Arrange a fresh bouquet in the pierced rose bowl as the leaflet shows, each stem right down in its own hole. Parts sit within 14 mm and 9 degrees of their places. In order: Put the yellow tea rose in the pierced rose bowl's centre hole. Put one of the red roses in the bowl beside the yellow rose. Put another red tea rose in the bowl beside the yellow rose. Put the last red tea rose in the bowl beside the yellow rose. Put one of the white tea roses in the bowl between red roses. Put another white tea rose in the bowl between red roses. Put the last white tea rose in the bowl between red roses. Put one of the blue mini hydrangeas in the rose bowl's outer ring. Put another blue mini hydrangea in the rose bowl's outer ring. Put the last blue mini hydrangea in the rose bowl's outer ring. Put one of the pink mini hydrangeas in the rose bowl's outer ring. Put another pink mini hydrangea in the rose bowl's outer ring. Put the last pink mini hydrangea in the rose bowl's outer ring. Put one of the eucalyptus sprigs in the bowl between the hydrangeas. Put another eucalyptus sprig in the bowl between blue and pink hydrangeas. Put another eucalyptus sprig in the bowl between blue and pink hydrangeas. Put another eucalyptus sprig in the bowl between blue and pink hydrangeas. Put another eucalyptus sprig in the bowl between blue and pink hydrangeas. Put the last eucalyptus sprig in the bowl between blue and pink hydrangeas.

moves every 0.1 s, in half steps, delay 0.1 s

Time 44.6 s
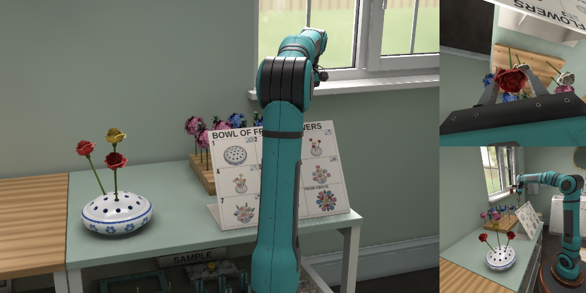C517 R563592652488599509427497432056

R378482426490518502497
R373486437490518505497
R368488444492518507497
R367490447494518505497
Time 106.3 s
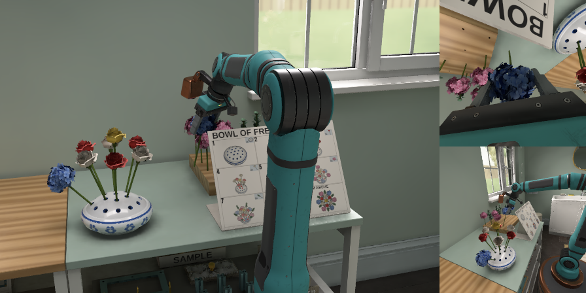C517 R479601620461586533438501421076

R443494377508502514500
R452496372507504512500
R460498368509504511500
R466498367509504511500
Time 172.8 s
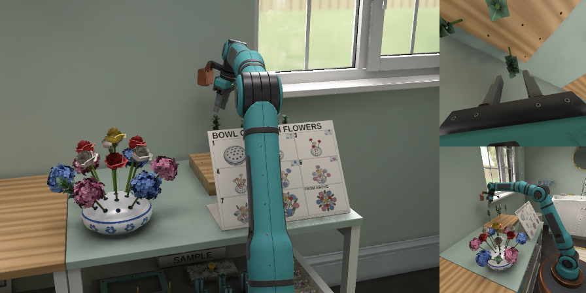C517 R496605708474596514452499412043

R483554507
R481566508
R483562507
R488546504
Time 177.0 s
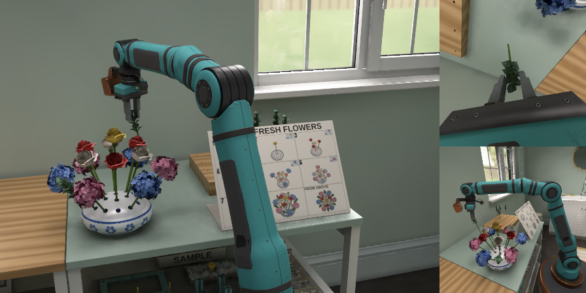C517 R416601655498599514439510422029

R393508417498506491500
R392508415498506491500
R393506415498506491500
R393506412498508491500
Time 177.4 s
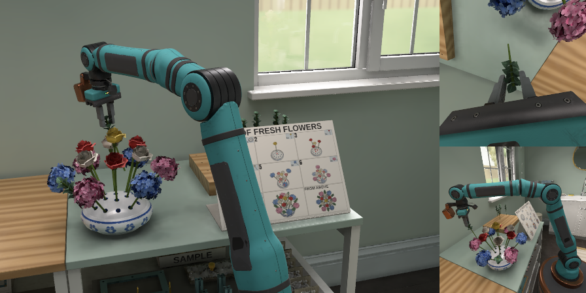C517 R397602641504599513436513424029

R394508412498508491500
R397508409496508490500
R401506404498508489500
R413502398497508484500
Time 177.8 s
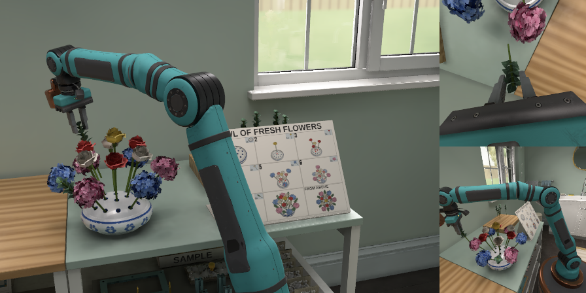C517 R379603626511599512433516427029

R428498387496508481500
R455492383494508476500
R486488381495508472500
R516492396496506470500
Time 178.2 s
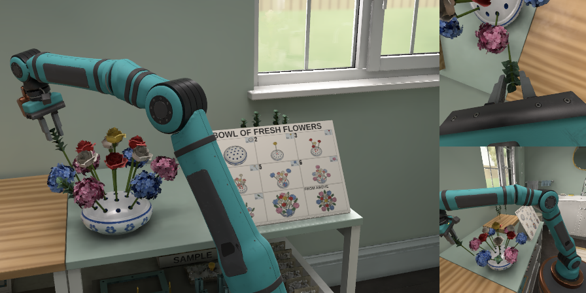C517 R367603607523597509432522430029

R537504414496506473500
R543514441496504479500
R539522465
R527520482
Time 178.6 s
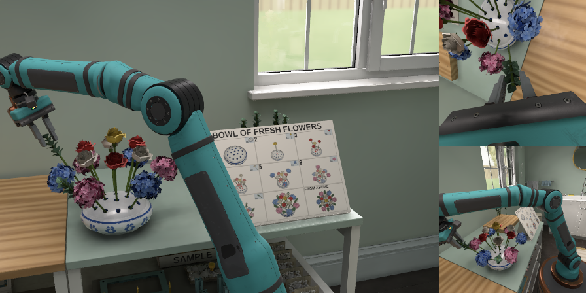C517 R372604594537593506434531432029

R516514493
R507506496
R503502497501500499500
hold
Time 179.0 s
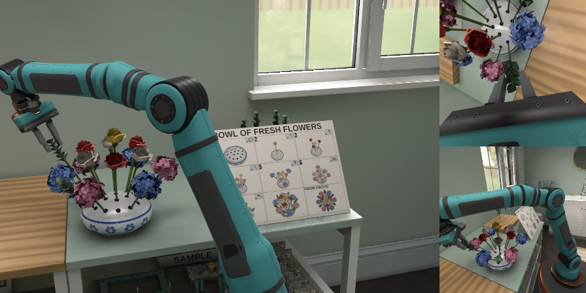C517 R375606593538592506434532432029

hold
hold
R510508496
R518518496499500501500
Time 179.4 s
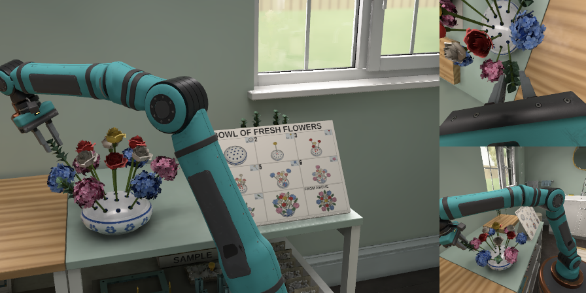C517 R375606593539592506435532432029

R524526493
R527532494
R529538489
R533546488
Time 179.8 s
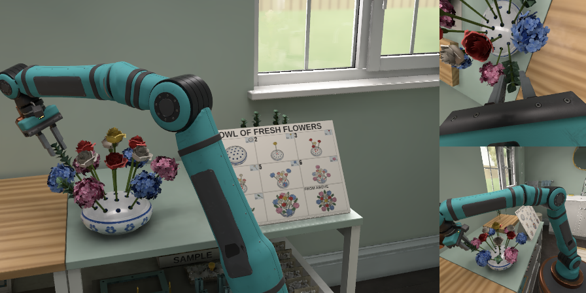C517 R378610592538592506434532431029

R531542489
R527534491
R519524493
R511516495
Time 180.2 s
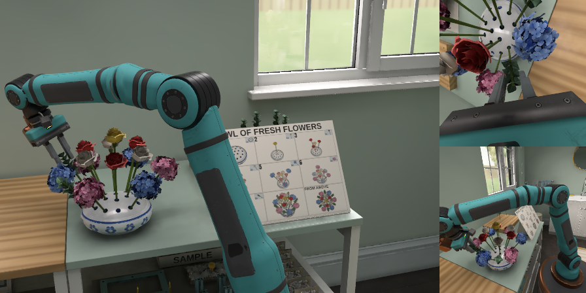C517 R383617591538592506434532431029

R507508496
hold
hold
hold
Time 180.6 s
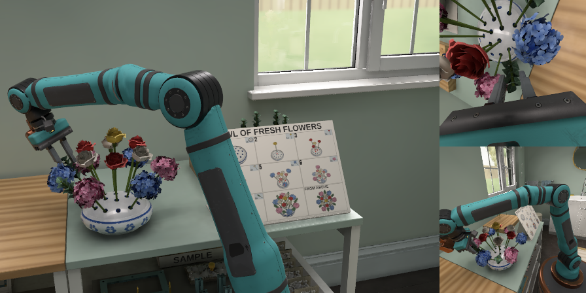C517 R384619590538592506434531431029

R501500499500500500515
hold
hold
hold
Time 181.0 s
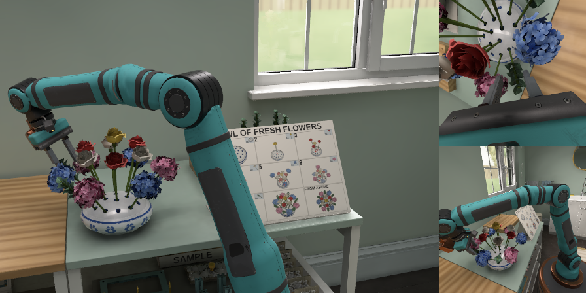C517 R384619591539592505434531431044

R500498497
R492486500
R483472502
R476454509
R478446518501500501500
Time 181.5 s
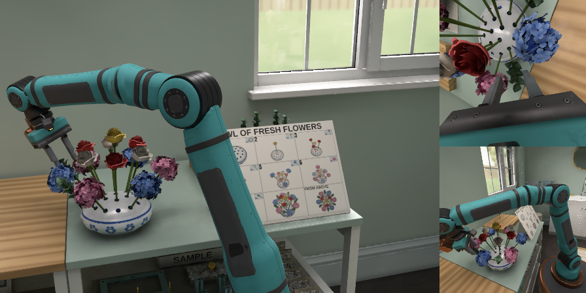C517 R382616591538592505434531431044

R496442537501498504500
R523446553501496507500
R554454570501496510500
R577464581500494511500
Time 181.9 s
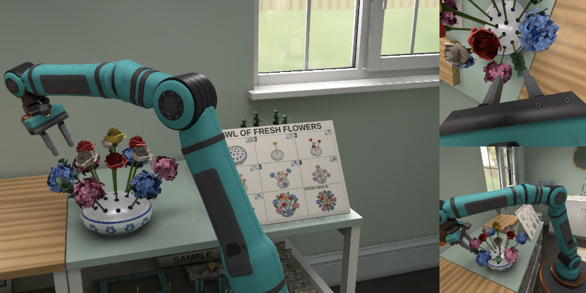C517 R382606598536593506434530431044

R591476585500494511500
R599484585501492513500
R603490582502494511500
R605492580502494511500
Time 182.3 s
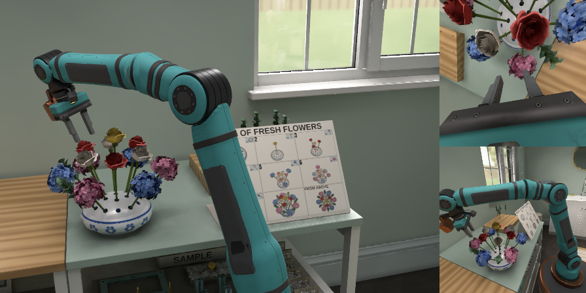C517 R397602613529595507435525428044

R608492578502494511500
R609494574502492511500
R612494572502492511500
R613496569502492511500
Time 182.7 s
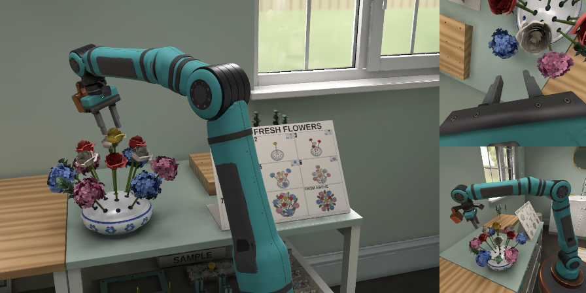C517 R416601626522597509436521426044

R614494569502492512500
R615494568502492512500
R614494569500492510500
R614496568500494510500
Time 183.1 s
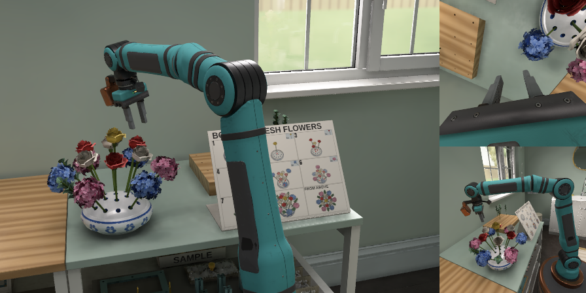C517 R432600637515598510438517423044

R615496567500494510500
R614496566501494512500
R616494565501492512500
R615494566501492512500
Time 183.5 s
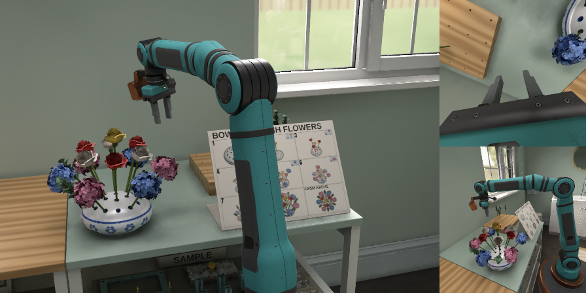C517 R454599651507599510440512421044

R614494567503492510500
R615494567503494510500
R616496567501494509500
R616496568500494510500
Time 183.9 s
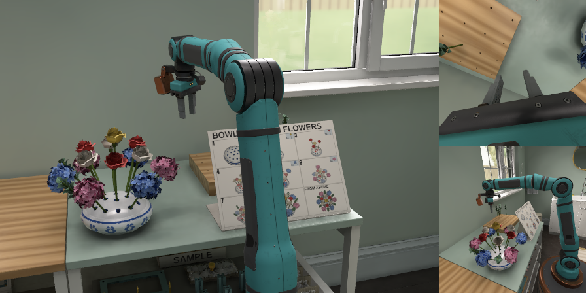C517 R474598663500599511443509418044

R614498567500492510500
R615496567501492512500
R615498566502492511500
R614498567502494511500
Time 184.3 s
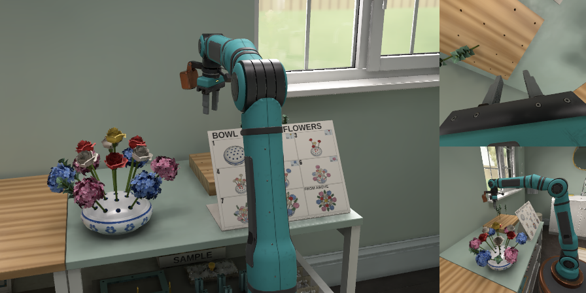C517 R493598675493599510447505415044

R613504568499494510500
R611508566499494510500
R598522562501494509500
R579530551502494508500
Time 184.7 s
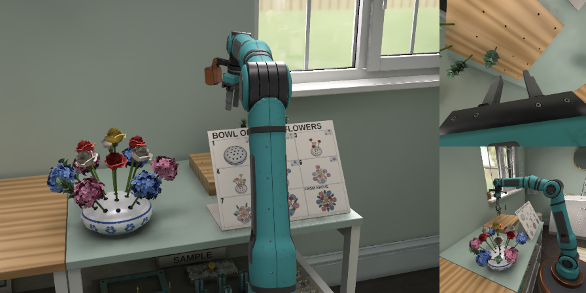C517 R510598685487599509449502414044

R553536536
R528532521499498503500
R509524509
R503510501500500500500
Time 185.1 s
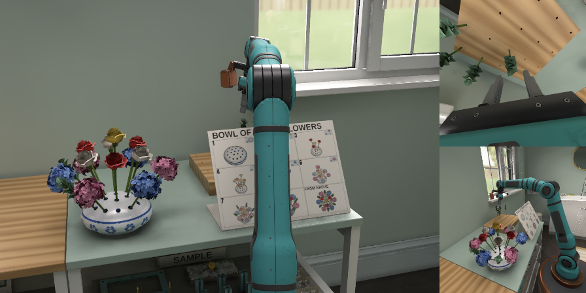C517 R521603693483598509452500412044

hold
R501500497
hold
hold
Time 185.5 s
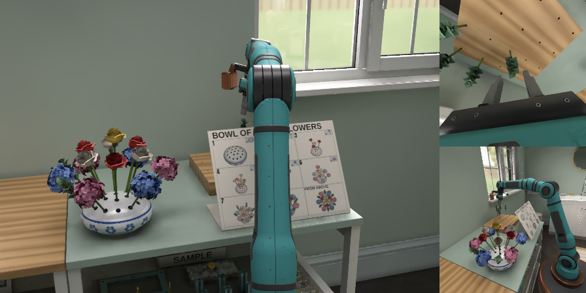C517 R522605693483598509452500412044

hold
hold
R499500498
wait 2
R496516500500500500505
R492532502
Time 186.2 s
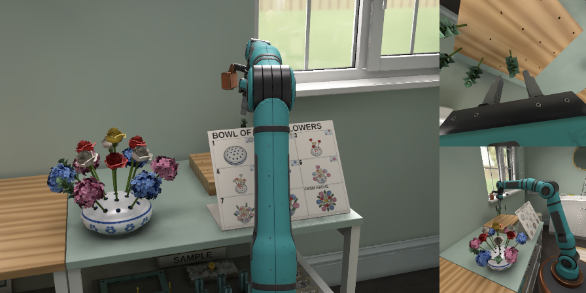C517 R521605693483598509452500412049

R487556505
R485568506
R486564503
R489548501
